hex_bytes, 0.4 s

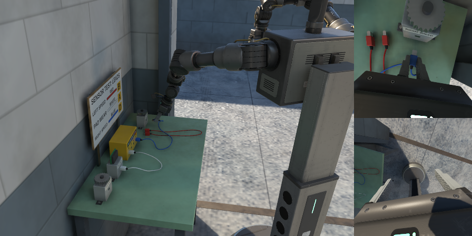R 484 433 1790, 0 100 0, 93 0 36, 110. L -97 824 1651, -43 90 7, 15 0 99, 17. Camera 869, 1 44 90, 100 -3 0

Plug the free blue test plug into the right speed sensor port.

8008008008008008000009227FC89881486C7EAFFF
